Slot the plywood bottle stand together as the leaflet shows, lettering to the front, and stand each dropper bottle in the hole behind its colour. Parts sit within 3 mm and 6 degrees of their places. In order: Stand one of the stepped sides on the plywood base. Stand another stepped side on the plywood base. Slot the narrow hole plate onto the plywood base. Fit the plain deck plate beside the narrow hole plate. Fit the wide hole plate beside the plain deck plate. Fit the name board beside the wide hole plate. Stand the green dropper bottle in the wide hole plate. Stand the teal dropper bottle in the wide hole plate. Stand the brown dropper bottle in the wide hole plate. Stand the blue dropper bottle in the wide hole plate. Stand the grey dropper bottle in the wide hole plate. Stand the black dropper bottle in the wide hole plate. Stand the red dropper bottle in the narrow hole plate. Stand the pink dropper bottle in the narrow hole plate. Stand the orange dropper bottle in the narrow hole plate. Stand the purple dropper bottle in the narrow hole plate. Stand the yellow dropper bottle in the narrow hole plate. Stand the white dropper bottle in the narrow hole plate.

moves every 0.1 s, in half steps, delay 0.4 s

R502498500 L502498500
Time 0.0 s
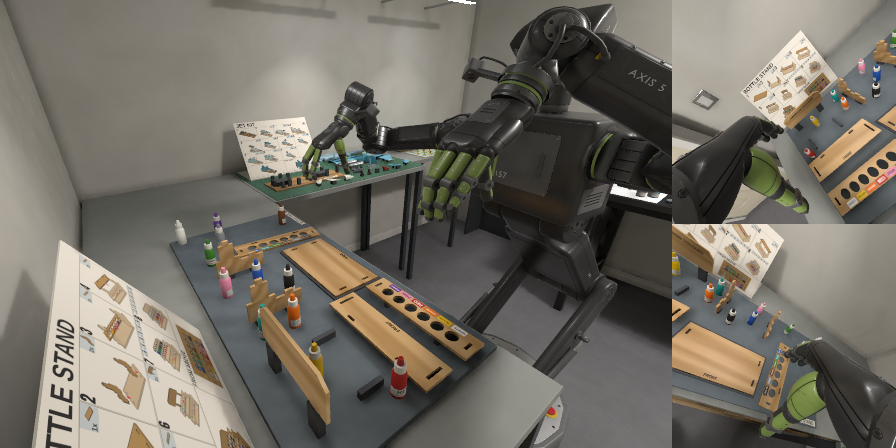C525 R494560471500600500410500457096t515488623i521606624m504606625r487607622l472604602e537551543 L542540358501600500590499544096t515512623i521394624m504394625r487393622l472396602e623526333

hold
Li501500500r500511501l500502501
Li502500500m501500500r500542494l502524507
Li502500500m502500500r502563467l506554496
Lr503551448l507561468
Lr502523457l505539455
Ll501510465
Ll500499484
Lr500500498
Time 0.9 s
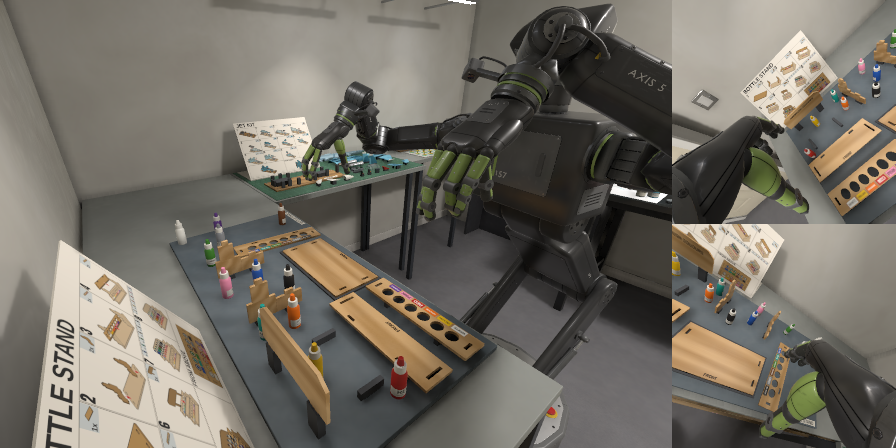C525 R494560471500600500410500457096t515488623i521606624m504606625r487607622l472604602e537551543 L542540357501600500590499544096t515512623i523395624m505394625r488437613l474423609e623526333

Lr500499496l501500497
Ri501500500r500489501l500498501 Lr500500498
Ri502500500m501500500r500458494l502476507 Lr500500498
Ri502500500m502500500r502437467l506446496 Lr500500498
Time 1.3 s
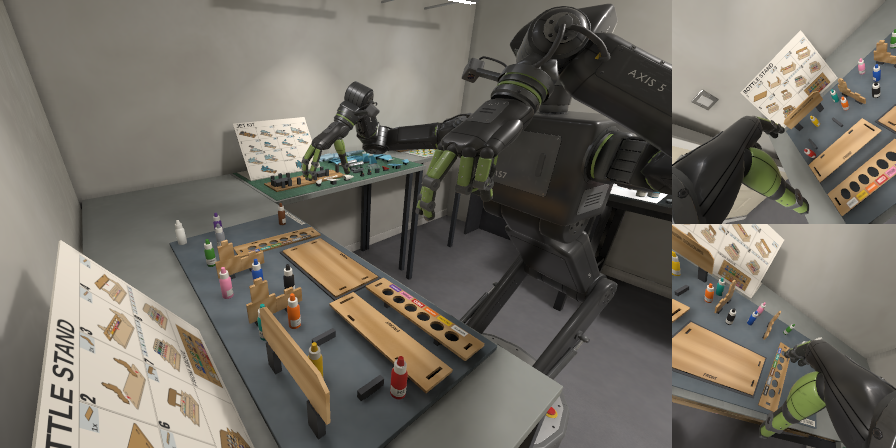C525 R494560471500600500410500457096t515488623i521606624m504606625r487607622l472604602e537551543 L542540357501600500590499544096t515512623i523394624m506394625r490460571l478461563e623526333

Rm502500500r503449447l507439468
Rr502477457l505461455
Rl501489465
Rl500500486
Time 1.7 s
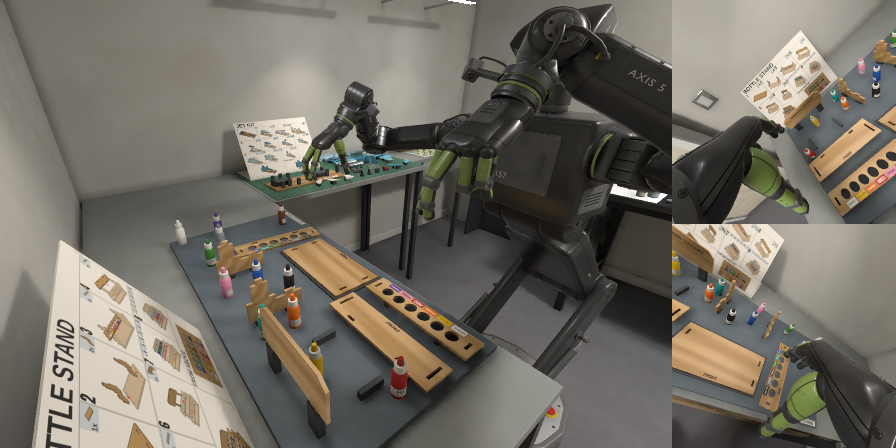C525 R494560471500600500410500457096t515488623i522605624m504606625r487590622l472598605e537551543 L542540357501600500590499544096t515512623i523394624m506394625r490460568l479461560e623526333

Rt500501500i501499500m500499500r500501495l500501493 Lt500499500i501501500m500501500
R502488502t500512501i500485501m500488500 L504496501t500488501i501515501m500512500
R502472502i500485501 L504492501i500515501
R502462500t500514501i500487500m500488500 L502490500t500486501i500513500m500512500
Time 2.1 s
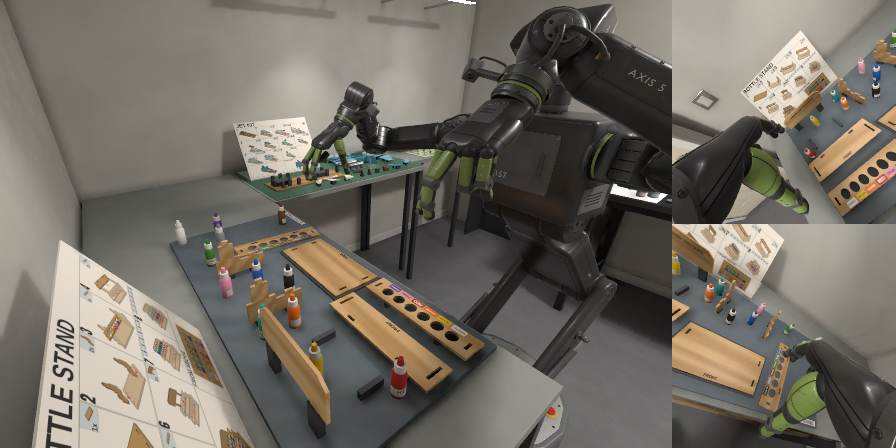C525 R494560471500600500410500457096t515488623i523606624m506606625r490539571l479538566e537551543 L542540358501600500590499544096t515512623i523394624m506394625r490460566l479461560e623526333

R504462499t500512500i500489500m500488500 L502494500t500489500i500512500m500512500
R504472499t500513500i500488500m500488500 Lt500488500i500512500m500512500
R502486500t500513500i500488500m500488500 Lt500487500i500512500m500512500
Rt500512500i500488500m500488500 Lt500488500i500512500m500512500
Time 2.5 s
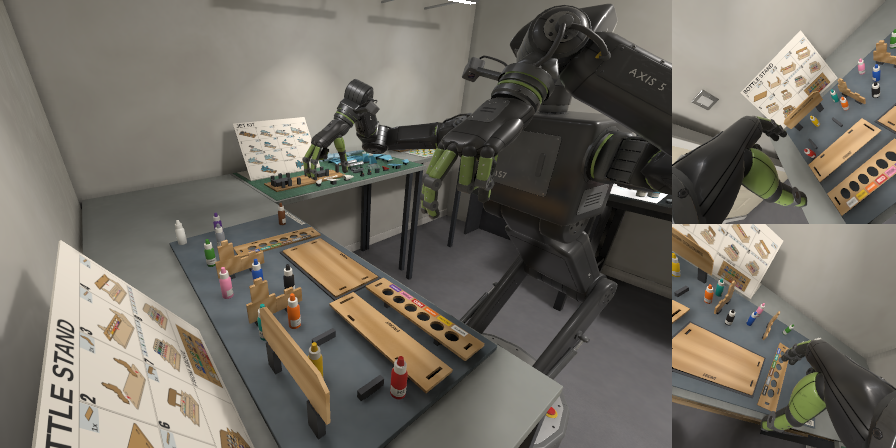C525 R494557471500600500410500457083t515497624i523593626m506597625r490540566l478539559e537550543 L542540358501600500590499544083t515503624i524407626m506403625r490460566l479461560e623526333

Rt500510500i500488500m500488500 Lt500490500i500512500m500512500
Rt500509500i500490500m500488500 Lt500491500i500507500m500512500
Rt500509500i500495500m500495500 Lt500490500i500505500m500505500
Rt500503500i500497500m500495500 Lt500497500i500503500m500505500
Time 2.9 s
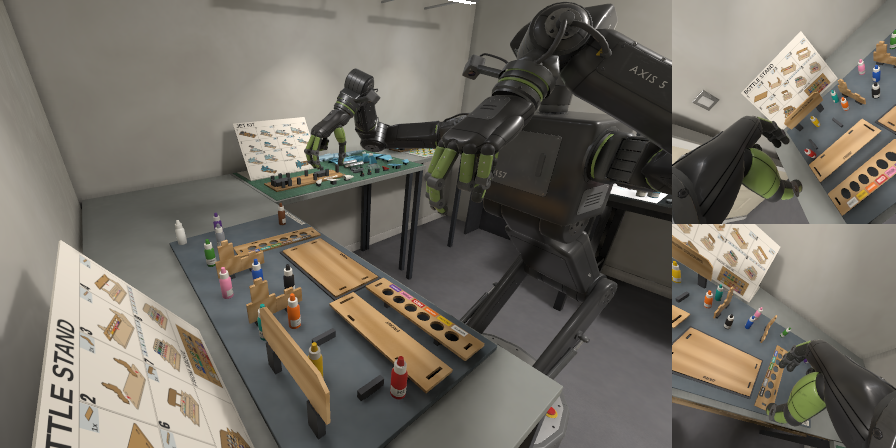C525 R494552471500600500410500457054t515512624i523579625m506583625r490540566l478539559e536548541 L542539358501600500590499544054t515489624i524421625m506418625r490460566l479461560e623526333

R504496501t500504500m500497500 L504496499t500496500
Rt500504499i500497499m500497499 Lt500496499i500503499m500503499
Rt501514496i499493498m500493497r500500497l501501498 Lt501485496i499507498m500507497r500499498l500500498
Rt500501500i500501500m500499500r501500500l501500500 Lt500495499i500502500m500503499r500500499l500500499
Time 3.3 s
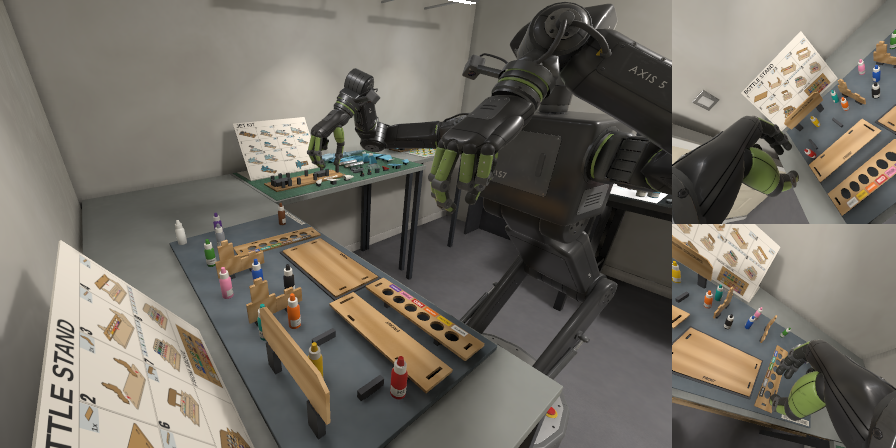C525 R494552471500600500410500457028t515524625i523566625m506569626r490540566l478539559e536548541 L542539358501600500590499544030t515476625i524432625m506431625r490460566l479461560e623526333

Rr500500501 Lt501491498i499504499m500505499r500500498l500500498
Ri501504501 Lt499507502i500496501m501497502r500500501l500500501 B500499500
B503493503
L502498502m500496501 B509482507
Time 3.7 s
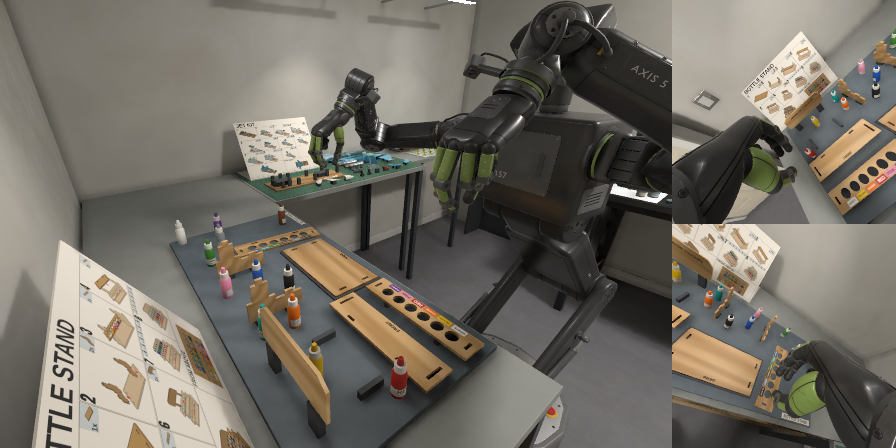C525 R495552471500600500410500457017t515531623i523563625m506564624r490540566l478539559e536548541 L542539357501600500590499544018t515469623i524437625m506436624r490460566l479461559e623526333

B515470512
R491504508 B519460516
B523453519
B527447521
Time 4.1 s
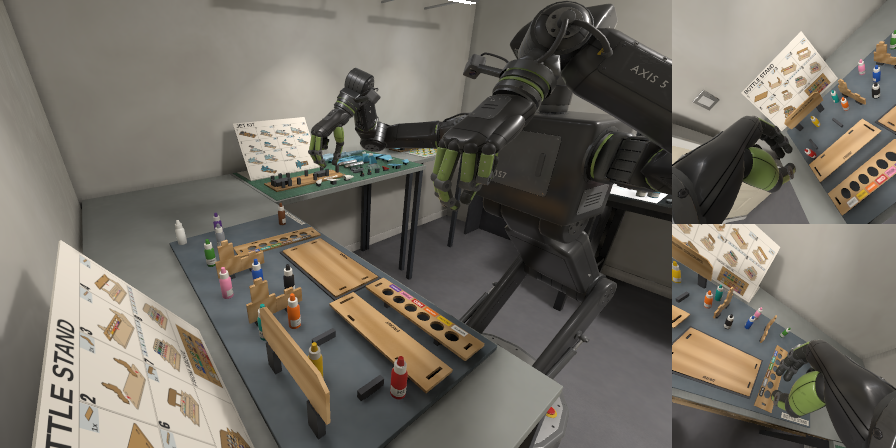C525 R494551471500600500410500457021t515529624i524565625m506565625r490540566l479539559e535548541 L542539357501600500590499544017t515469624i523436625m507436625r490460565l478461559e622526334

L504498499 B528444522
B528444523
B526447522
B524452520
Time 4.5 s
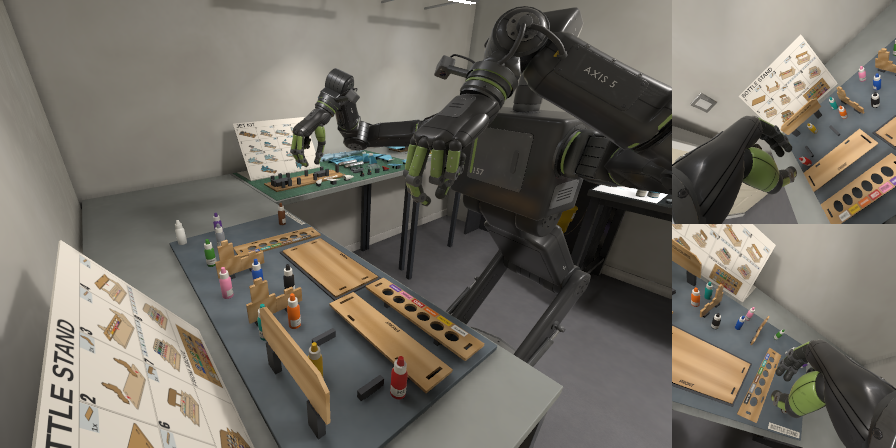C525 R479552476500600500412500453021t515529624i524565625m506565625r490540566l479539559e517548547 L532539365501600500588499548022t515471624i523435625m506435625r490460566l478461559e613526344

B520460516
B515469512
B509480508
B504491504
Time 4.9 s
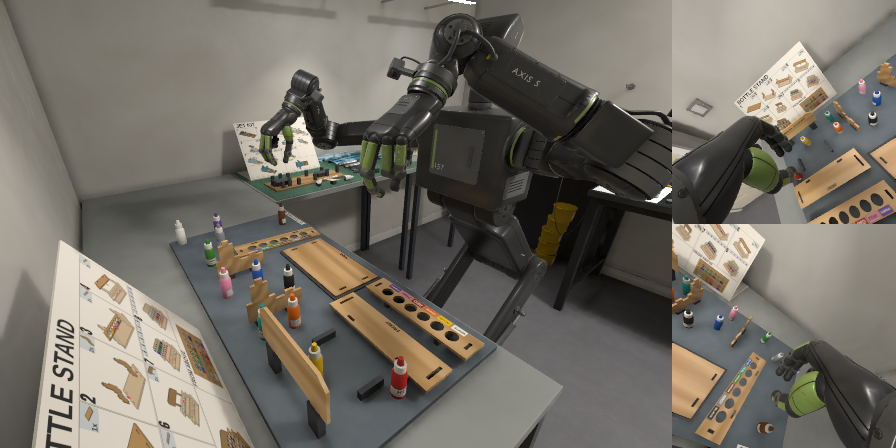C525 R456552481500600500415500447021t515529624i524565625m506565625r490540566l479539559e489548555 L516539374501600500584499554022t515471624i523435625m506435625r490460566l478461559e600526359

hold
hold
hold
hold
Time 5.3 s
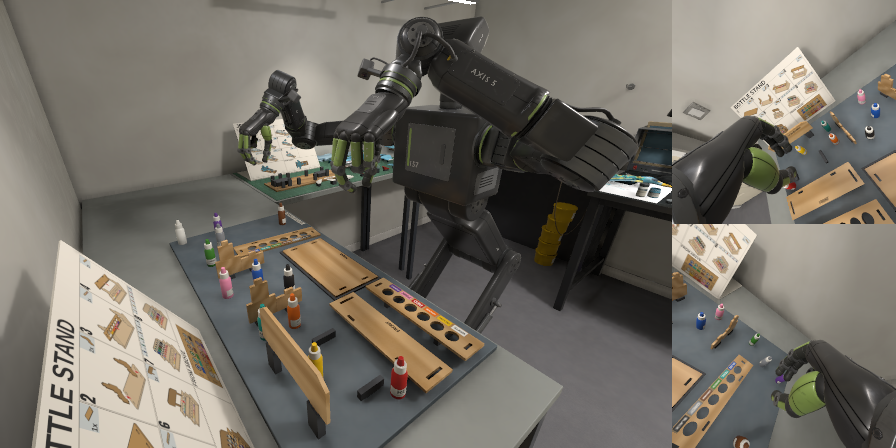C525 R443552484500600499418500443021t515529624i524565625m506565625r490540566l479539559e473548558 L507539379501600500582499557022t515471624i523435625m506435625r490460566l478461559e592526367

hold
hold
hold
hold
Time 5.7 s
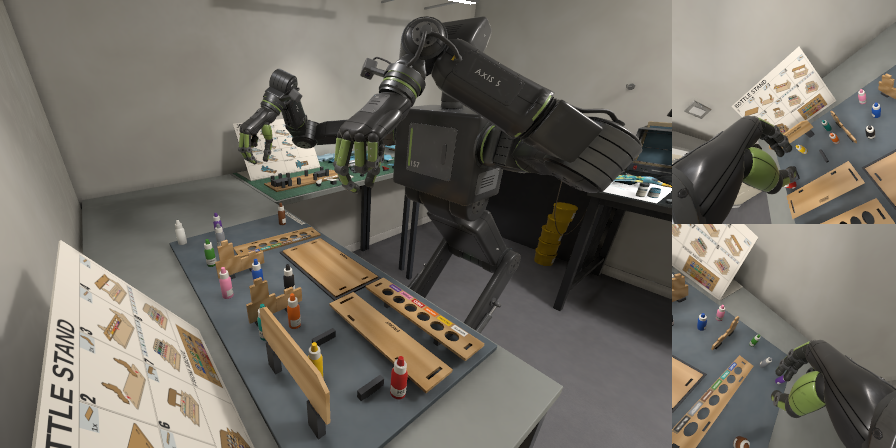C525 R444551483500600500418500443021t515529624i524565625m506565625r490540566l479539559e473548558 L509539378501600500582499557022t515471624i523435625m506435625r490460566l478461559e592526367

hold
hold
R502498500
R505500497498498498500
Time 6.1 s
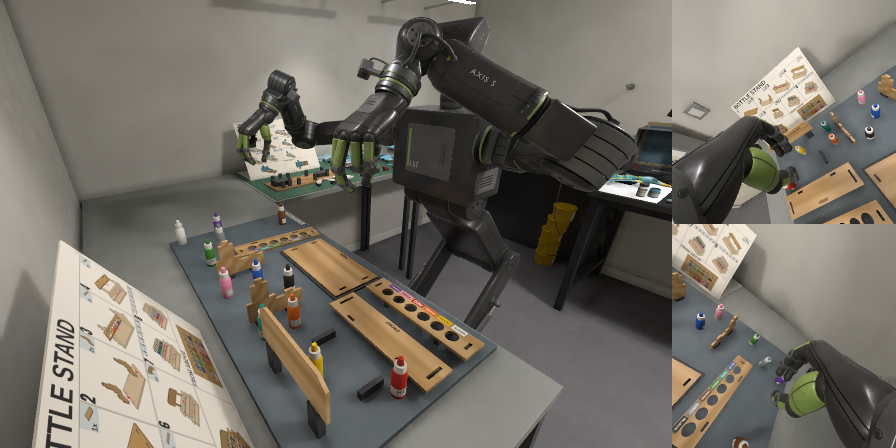C525 R443552483500600500418500443021t515529624i524565625m506565625r490540566l479539559e473548558 L507539379501600500582499557022t515471624i523435625m506435625r490460566l478461559e591526367

R513502491497498495500
R518504486494496489500
R523506481493494485500e500502500
R528508478491494484500e500496502
R536508476488492480500e500496502
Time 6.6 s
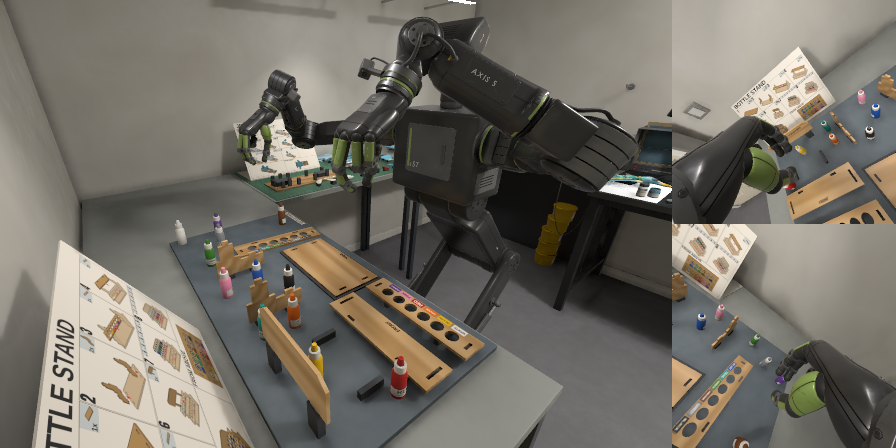C525 R443552483500600499418500443021t515529624i524565625m506565625r490540566l479539559e473548558 L508539379501600500582499557022t515471624i523435625m506435625r490460566l478461559e591526367

R542508473487492476500e500504500
R547504470486492470500e499504496
R555504467485492466500e500504498
R558502466482492463500e500504500
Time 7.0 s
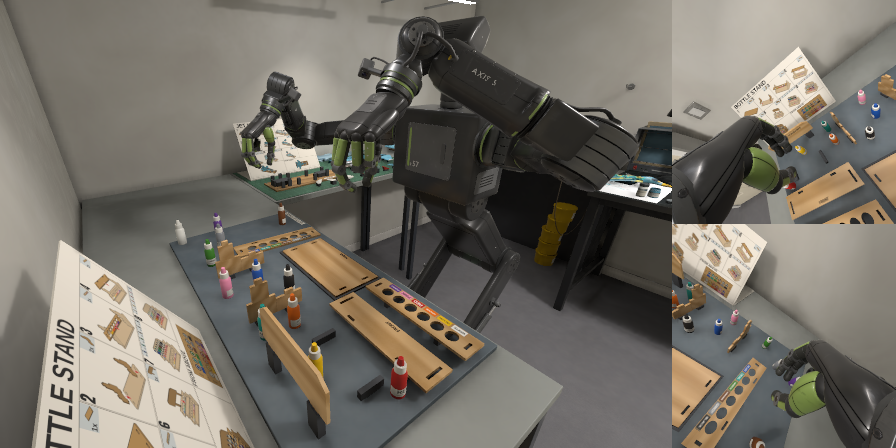C525 R448554479511599494420505440021t515529624i524565625m506565625r490540566l479539559e472548558 L508539379501600500582499557022t515471624i523435625m506435625r490460566l478461559e591525367

R563494467481494457500e500502498
R567486468482494451500e500502498
R569478470481496447500e499502496
R569472470482498442500e500506498
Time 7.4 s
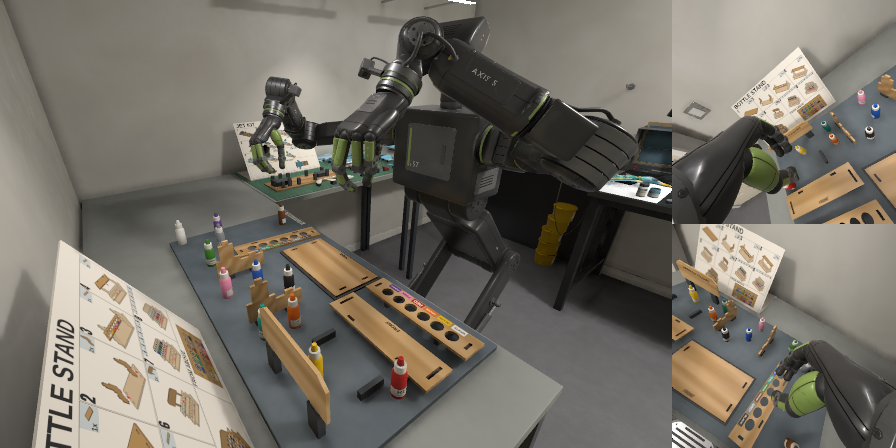C525 R459555472532594485427515434021t515529624i524565625m506565625r490540566l479539559e472549558 L508539379501600500582499557022t515471624i523435625m506435625r490460566l478461559e591526367

R566462473482498438500e499504496
R562450475483500434500e502508502
R555442477486502427500e502508502
R543434479489504423500e499504496
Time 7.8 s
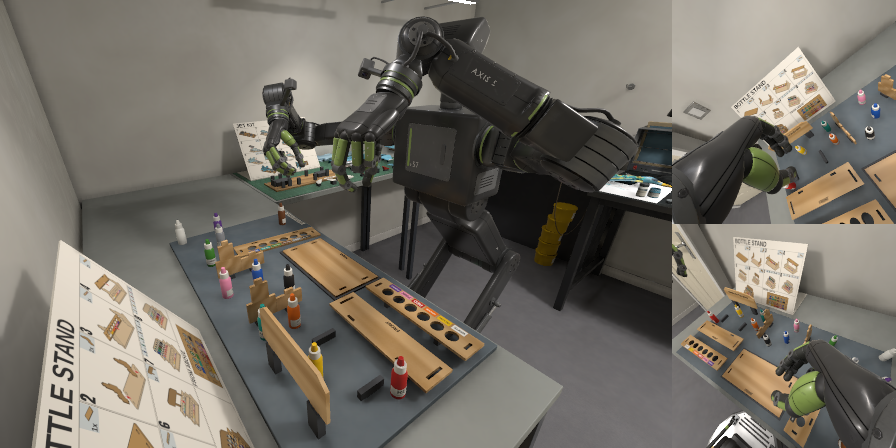C525 R474552464563574476438529428021t515529624i524565625m506565625r490540566l479539559e473549558 L508539379501600500582499557022t515471624i523435625m506435625r490460566l478461559e591526367

R529428482492504420500e500506498
R515422485494506418500e499504496
R497420484497506413500e502508500
R479424486500506410500e502510500
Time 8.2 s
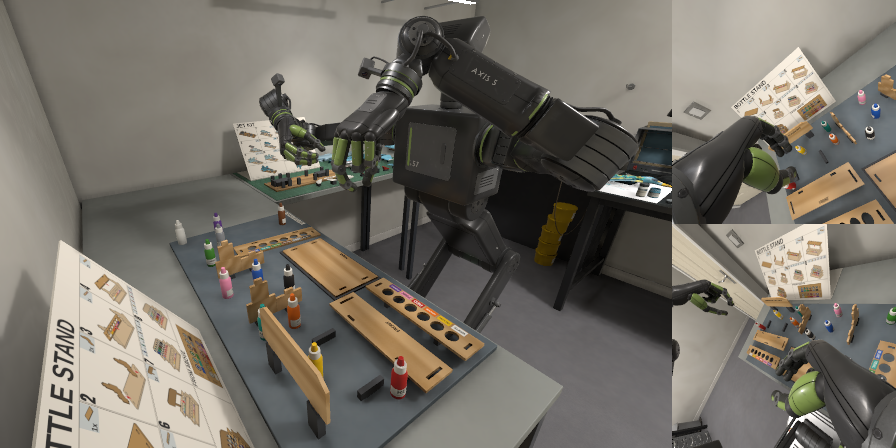C525 R488541458590531469457546423021t515529624i524565625m506565625r490540566l479539559e473550558 L508539379501600500582499557022t515471624i523435625m506435625r490460566l478461559e591525367

R462428485502506408500e499504496
R444438485506506407500e500506498
R429448483508506405500e502510500
R431462469513500400500e497508486
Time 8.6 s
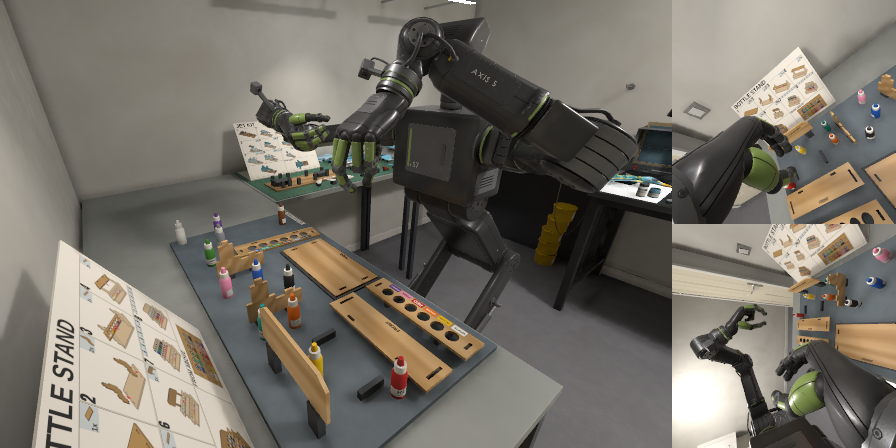C525 R491522454589472465488561421021t515529624i524565625m506565625r490540566l479539559e473552558 L508539379501600500582499557022t515471624i523435625m506435625r490460566l478461559e591526367

R440480443521492392500e492508469
R446496423528488386500e487500458
R437506421531494392500e488490462
R429516429533504402500e490482469
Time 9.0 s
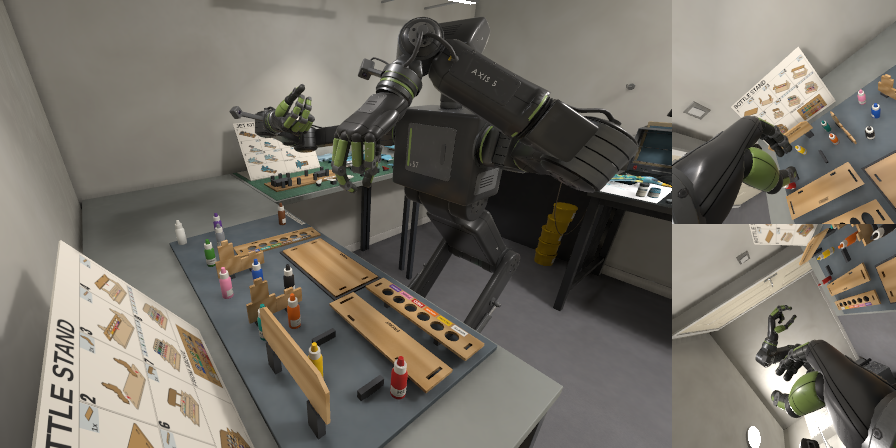C525 R478507450549423460528558423021t515529624i524565625m506565625r490540566l479539559e473553557 L508539379501600500582499557022t515471624i523435625m506435625r490460566l478461559e591526367

R431530438537508407500e493480473
R444550446541508408500e493478475
R464564452542506412500
R484580460544504416500
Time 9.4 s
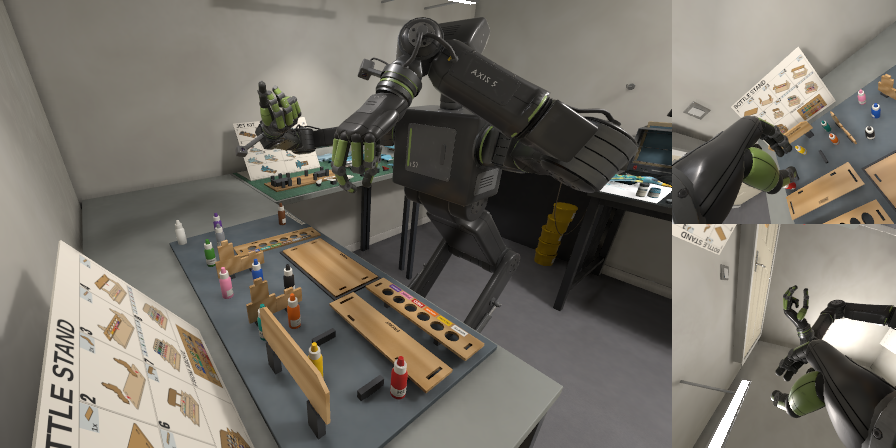C525 R461505435482419445570529435021t515529624i524565625m506565625r490540566l479539559e471552550 L508539379501600500582499557022t515471624i523435625m506435625r490460566l478461559e591526367

R502580471546504422500e495472476
R502568491545508438500e496474482
R498548513542510457500e497468496
R495536527540510466500e498466502
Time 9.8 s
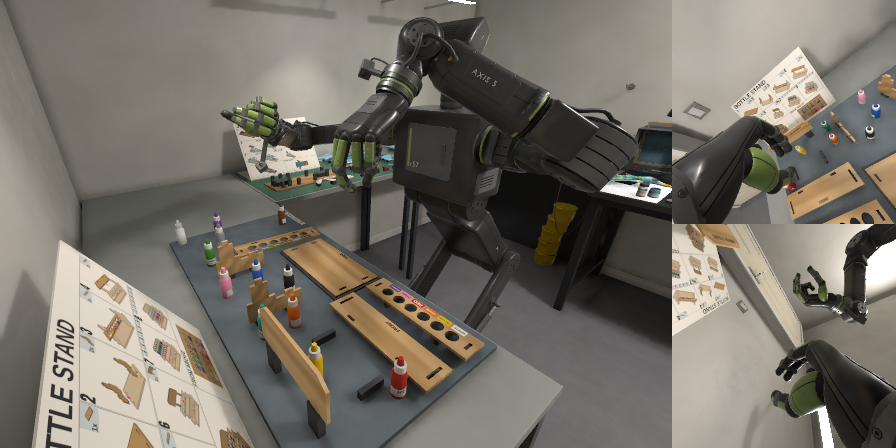C525 R447515423440460431576500435021t515529624i524565625m506565625r490540566l479539559e469548544 L508539379501600500582499557022t515471624i523435625m506435625r490460566l478461559e591526367

R499526537537510468500
R504524540535508471500
R510526541533506473500
R514518540530504476500
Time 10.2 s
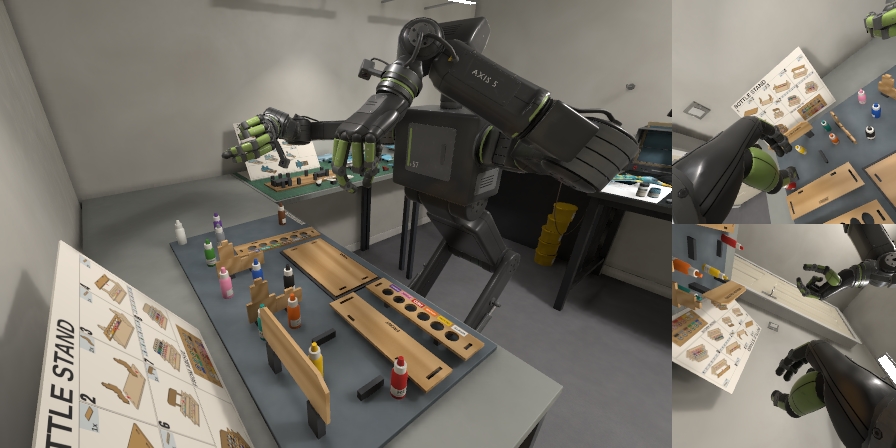C525 R445535418431523432567484427021t515529624i524565625m506565625r490540566l479539559e468542541 L508540378501600500582499557022t515471624i523435625m506435625r490460566l478461559e591526367

R518514539526502478500
R518510537524502479500
R519506533523502481500
R518504531520500486500
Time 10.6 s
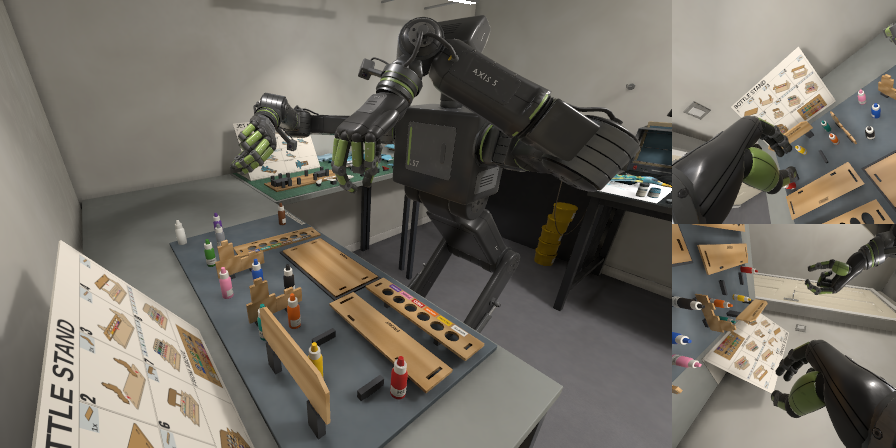C525 R446542427436554446559490420021t515529624i524565625m506565625r490540566l479539559e469536543 L508539379501600500582499557022t515471624i523435625m506435625r490460566l478461559e591525367

R518502527516500489500
R514502522512500489500e503486504
R511500516509500492500
R509500513507500495500
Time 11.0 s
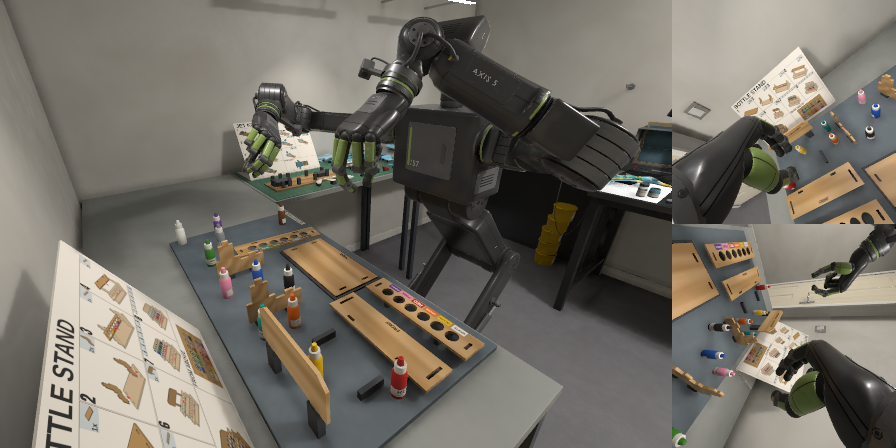C525 R449546434444571457557495418021t515529624i524565625m506565625r490540566l479539559e469532544 L508539379501600500582499557022t515471624i523435625m506435625r490460566l478461559e591525367

R505496507
hold
hold
R486520491 L482514504496506501500
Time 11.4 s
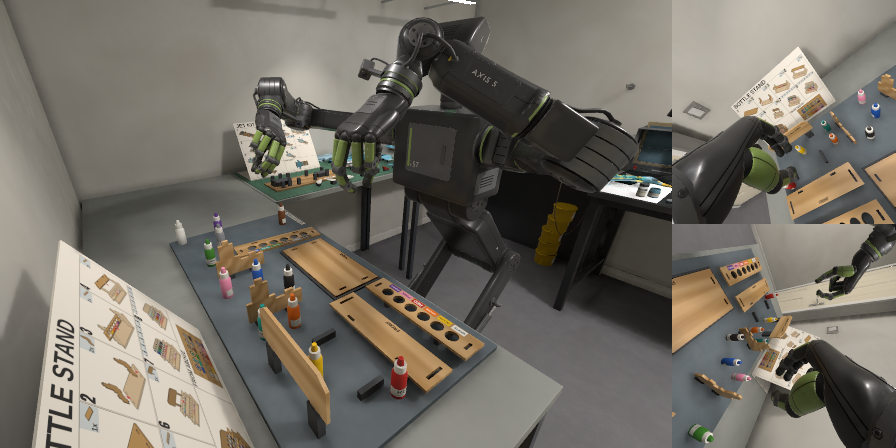C525 R453547440451580466557499418021t515529624i524565625m506565625r490540566l479539559e469530545 L508539379501600500582499557022t515471624i523435625m506435625r490460566l478461559e591526367

R469542480 L465528507494514501500
R453562469 L459534508490524502500
R444572462 L462530505486530503500
R443578460 L467528507484534503500
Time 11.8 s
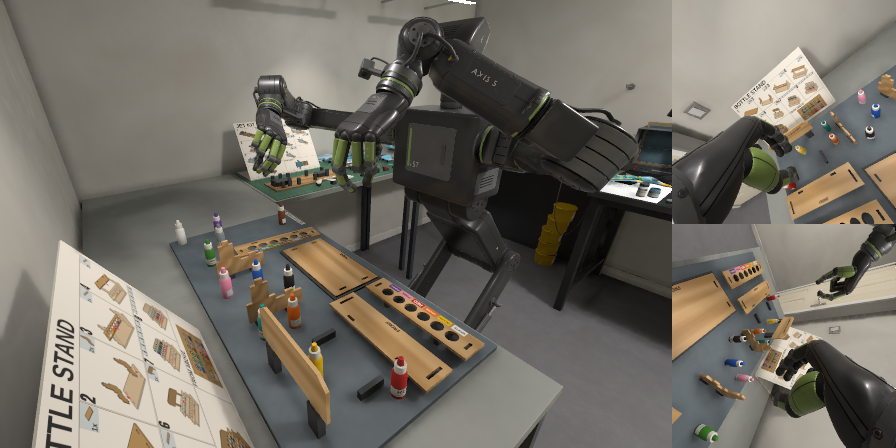C525 R453547441453582467557500418021t515529624i524565625m506565625r490540566l479539559e469529545 L508539379501600500582499557022t515471624i523435625m506435625r490460566l478461559e591526367

R445578460e496534450 L469526508484534503500
R450576465 L469528508484534503500
R458572472 L469528506484534503500
R474562483500500500500 L469528506487534505500
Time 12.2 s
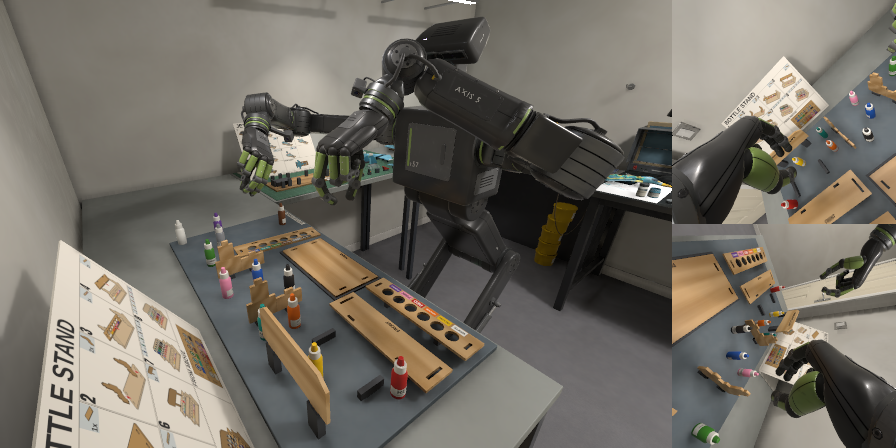C525 R444560435453582467557500418021t515529624i524565625m506565625r490540566l479539559e468536539 L499546380500600493590504543022t515471624i523435625m506435625r490460566l478461559e588529368

R490546492 L469526508487534505500
R498522500 L469526508484534503500
R502504502 L469526508484534503500
L469526506486532503500
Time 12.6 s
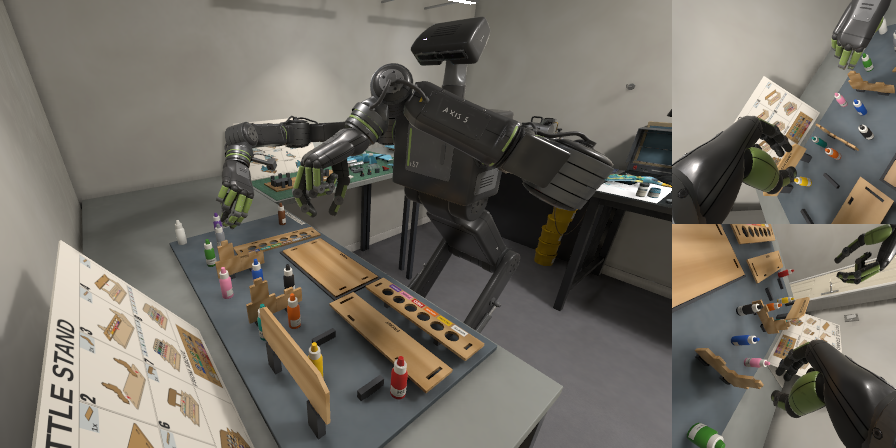C525 R433575427453582467557500418021t515529624i524565625m506565625r490540566l479539559e468544529 L493552380495598483597508521022t515471624i523435625m506435625r490460566l478461559e586534368

L468528504486532503500e488514502
L468528504484534503500e487512505
L469528506485534505500e485514505
Re499496496 L469530506486534503500
